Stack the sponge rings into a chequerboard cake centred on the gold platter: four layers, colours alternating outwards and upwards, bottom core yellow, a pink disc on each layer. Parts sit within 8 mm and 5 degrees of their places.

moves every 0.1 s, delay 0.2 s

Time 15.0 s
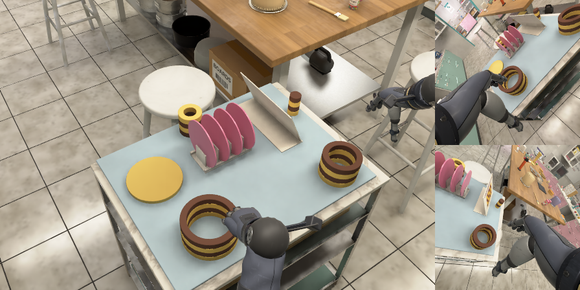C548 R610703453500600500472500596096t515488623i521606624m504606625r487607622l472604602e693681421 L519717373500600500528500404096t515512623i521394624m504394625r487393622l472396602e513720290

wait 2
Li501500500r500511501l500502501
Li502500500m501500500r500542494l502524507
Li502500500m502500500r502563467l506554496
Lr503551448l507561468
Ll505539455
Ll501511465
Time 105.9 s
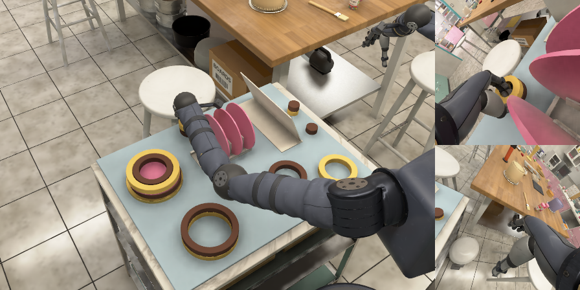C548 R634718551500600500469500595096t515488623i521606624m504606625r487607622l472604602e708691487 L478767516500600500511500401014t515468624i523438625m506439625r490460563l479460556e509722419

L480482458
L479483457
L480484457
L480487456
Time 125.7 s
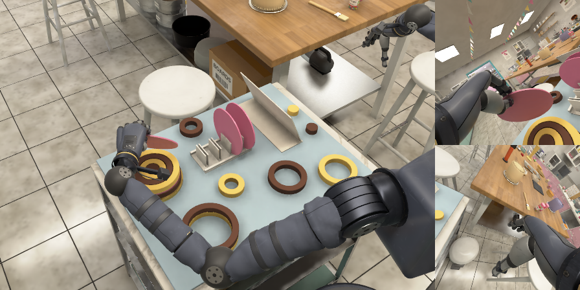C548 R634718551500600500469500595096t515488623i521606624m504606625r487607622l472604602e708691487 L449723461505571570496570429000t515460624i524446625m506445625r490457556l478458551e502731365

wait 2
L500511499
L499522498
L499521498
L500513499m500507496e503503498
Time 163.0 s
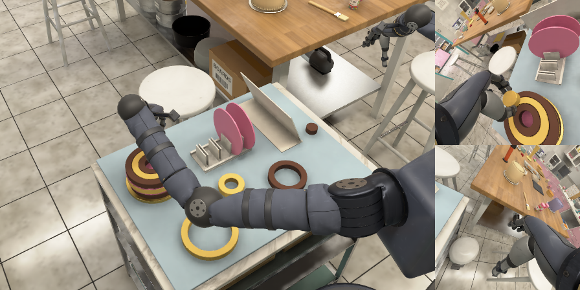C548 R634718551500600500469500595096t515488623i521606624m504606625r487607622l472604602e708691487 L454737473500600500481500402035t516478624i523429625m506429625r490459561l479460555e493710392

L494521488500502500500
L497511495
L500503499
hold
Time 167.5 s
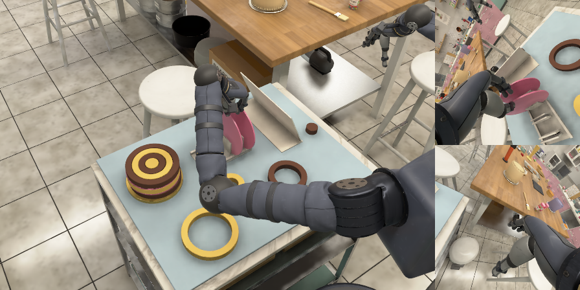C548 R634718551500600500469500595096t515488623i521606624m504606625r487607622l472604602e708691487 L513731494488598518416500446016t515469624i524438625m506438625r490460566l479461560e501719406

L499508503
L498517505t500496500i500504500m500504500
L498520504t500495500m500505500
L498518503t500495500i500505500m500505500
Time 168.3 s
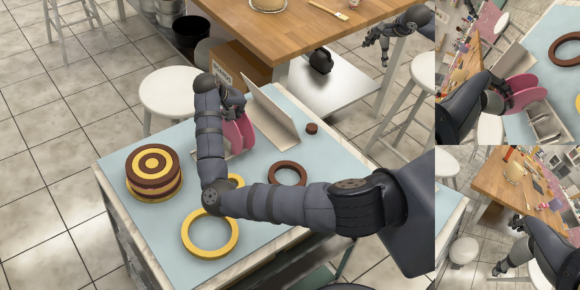C548 R634718551500600500469500595096t515488623i521606624m504606625r487607622l472604602e708691487 L512739496489598518416500445005t515463624i524443625m506443625r490460566l479461560e502722406

Lt501493498i499502499m500502499r500500499l500500499
Lt501487495i499504498m500504497r500500497l500500497
L500499500t502485494i498505497m500506496l501500497
L500492500i499506497r500500497
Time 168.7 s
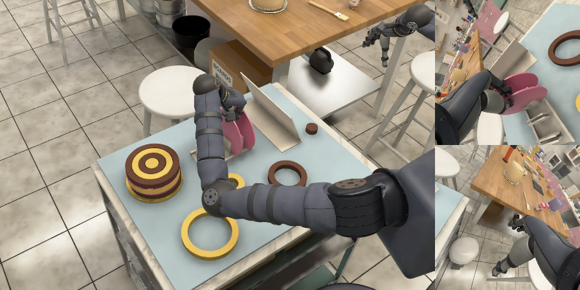C548 R634718551500600500469500595096t515488623i521606624m504606625r487607622l472604602e708691487 L512740497489598518416500445001t515462625i524446626m506446626r490460566l479461559e502722406

L500481500t501486495i498508497m499508496r500500497l501499497
L500467500m499508497
L499459499r500500497l500500498
L493464495503496498500i499507498r500500497l500500498
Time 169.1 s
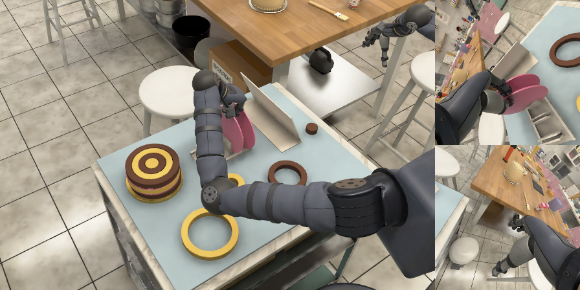C548 R634718551500600500469500595096t515488623i521606624m504606625r487607622l472604602e708691487 L511735497489598518416500445000t515460624i524446625m507446625r490460562l479460556e502721407

L486476490505491496500
L478486485507487495500r500499497l500499498
L474491483509486494500
L473494482509486494500
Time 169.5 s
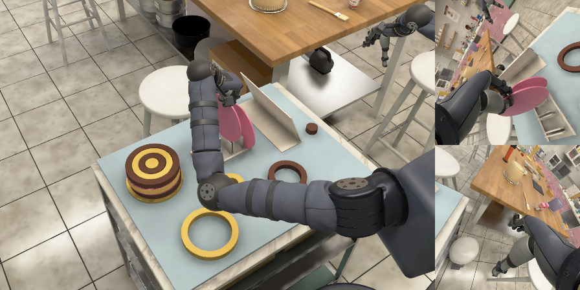C548 R634718551500600500469500595096t515488623i521606624m504606625r487607622l472604602e708691487 L507722494491597522422506438000t515460624i524446626m507446626r490460559l479460553e500716406

L474495483509486494500t502486495r500499499l500499499e492503462
L473495483509486494500
L473495482509486494500
L473497482509486494500r499499499
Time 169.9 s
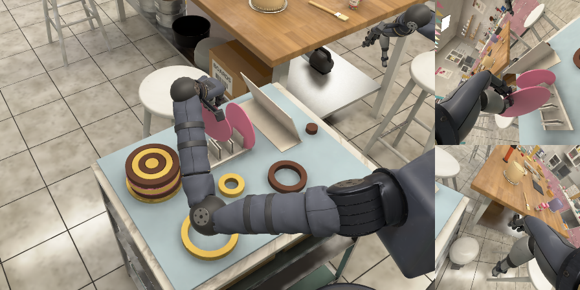C548 R634718551500600500469500595096t515488623i521606624m504606625r487607622l472604602e708691487 L496719487494594533438522425000t515460624i524446626m507446626r490459557l478459552e496718391

L473497482509485494500
L473497482509485494500
L473497482509486494500
L474498483509486494500
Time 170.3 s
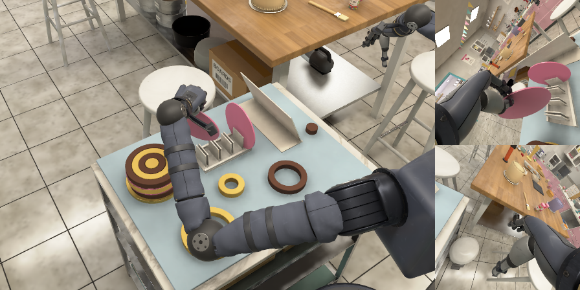C548 R634718551500600500469500595096t515488623i521606624m504606625r487607622l472604602e708691487 L485718481494590543456536418000t515460624i524446626m507446626r490458556l478459551e495720376

L474499483509486494500
L473499483509486494500
L473499482509485494500
L474499482508485495500
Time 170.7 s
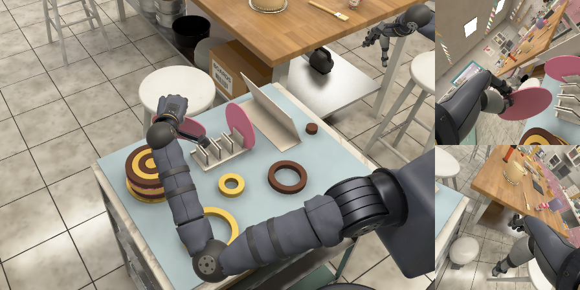C548 R634718551500600500469500595096t515488623i521606624m504606625r487607622l472604602e708691487 L473716474492584554477551417000t515460624i524446626m507446626r490458556l478459551e498725365

L474499483508486495500
L474500484509486494500
L475501484509486494500
L480502487507488495500
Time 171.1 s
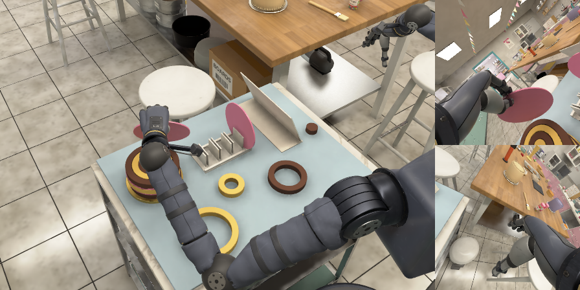C548 R634718551500600500469500595096t515488623i521606624m504606625r487607622l472604602e708691487 L459716466486576563503564423000t515460624i524446626m507446626r490458556l478459551e503732361

L486503490505491497500
L493502495503495499500
hold
hold
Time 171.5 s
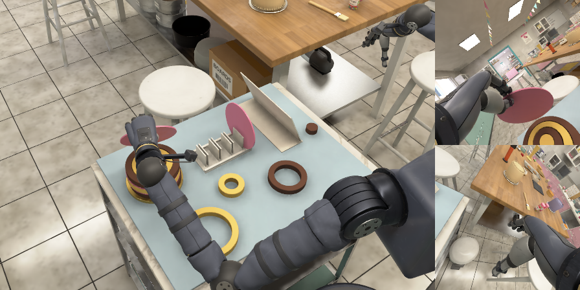C548 R634718551500600500469500595096t515488623i521606624m504606625r487607622l472604602e708691487 L451717461481571568519570432000t515460624i524446626m507446626r490458556l478459551e508738359

L501499500500500500500
hold
L500501500
L499510502
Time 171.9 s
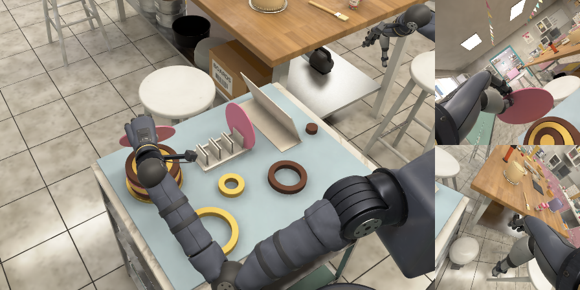C548 R634718551500600500469500595096t515488623i521606624m504606625r487607622l472604602e708691487 L451717461480571568520571432000t515460624i524446626m507446626r490458556l478459551e508739359

L498517504
L499517503
L500511500
L501505499i498507497m499508495r500499500
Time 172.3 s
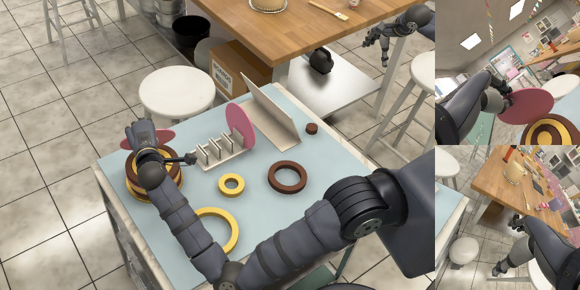C548 R634718551500600500469500595096t515488623i521606624m504606625r487607622l472604602e708691487 L451721462480571568520571432000t515460624i524446626m507446626r490458556l478459551e509740360

hold
hold
hold
L503507488t502489497i499506498m499507497
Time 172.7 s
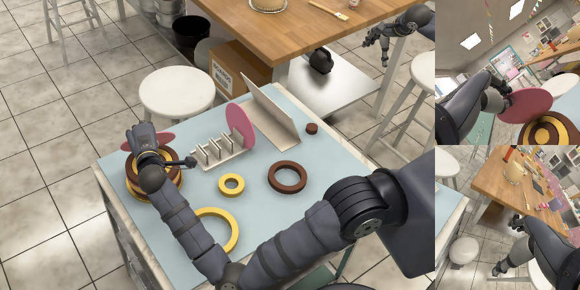C548 R634718551500600500469500595096t515488623i521606624m504606625r487607622l472604602e708691487 L451724462480571568520571432000t515460624i524446626m507446625r490457556l478458551e511742360

L507515476t502491497i499505498m499506497
L510525470t502492498
L510531469t501493497m499505497
L508539472t501493498i499504499m499504498
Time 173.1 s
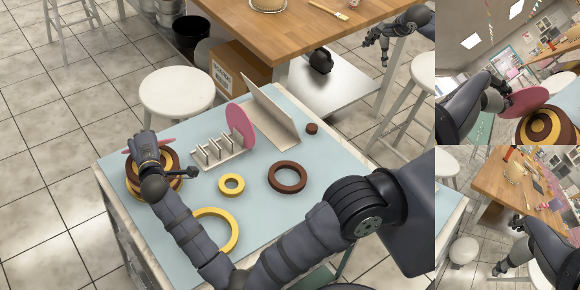C548 R634718551500600500469500595096t515488623i521606624m504606625r487607622l472604602e708691487 L453728455480571568520571432000t516461624i524446626m507446625r490457556l478458551e514744356

L506542478t501494498i499502499m500503499
L505542484t500497500i500501500m500501500
L504537489t500499500i500499500m500499500
L502529494t500499499i500497500m500498500
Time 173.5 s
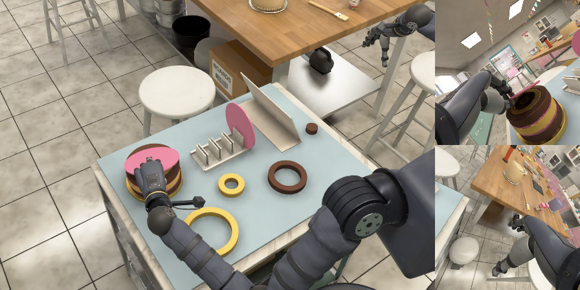C548 R634718551500600500469500595096t515488623i521606624m504606625r487607622l472604602e708691487 L456745444480570568520571433002t516464625i524447625m506447625r490457556l478458551e527752350

L501520497t500498499i500496500m500498500
L500510499t500499499i500495500m500497500
L500503500t500501498i500494500m500494499r500501502l500501501
Lm500494499r500502506l501502505
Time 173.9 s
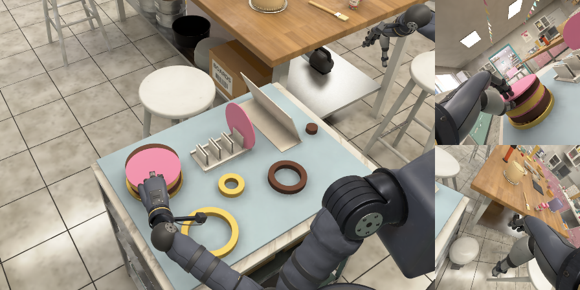C548 R634718551500600500469500595096t515488623i521606624m504606625r487607622l472604602e708691487 L457756441480570568520571432011t515468626i524443625m506443626r490457556l478458551e533757351

Li500498500r500502506l500501504
Lt499500499m500500501r500500503l500501503
Lr500500502l500500502
L502501497r500500502
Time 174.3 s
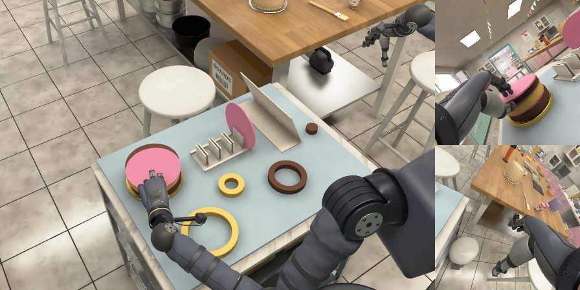C548 R634718551500600500469500595096t515488623i521606624m504606625r487607622l472604602e708691487 L457756442480571568520571432017t515469624i524438625m506437625r490459561l478460555e533757351

L505504491t500499500l501500502
L506502489t500498500r500500502
L505496492r500500502l500500502
L502493496t500500501
